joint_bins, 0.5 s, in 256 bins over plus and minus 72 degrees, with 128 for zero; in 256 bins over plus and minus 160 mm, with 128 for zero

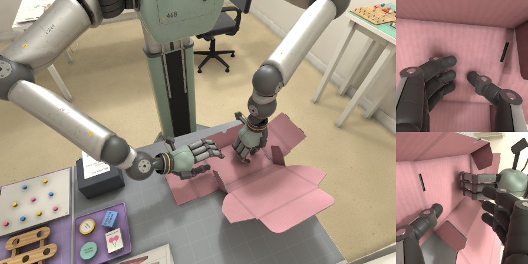R joints 72 58 -106 98 -15 33 48, 504 -110 72, 5 90 -44, -2 44 90, 59, tips 0 -39 144, 23 38 146, 0 38 146, -23 38 146. L joints 91 13 -113 89 -67 1 75, 513 37 19, 0 -1 -100, 2 100 -1, 16, tips 0 17 143, 23 -17 145, 0 -16 145, -23 -17 145. Torso joints 733. Base. Camera 846 -313 686, -58 27 -77, 45 89 -2

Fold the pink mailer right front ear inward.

125 150 125 140 123 134 117 120 128 128 128 128 128 128 128 128 128 128 128 128 128 128 128 128 128 128 128 48 128 128 128 128 128 128 128 128 128 128 128 128 128 128 128 128
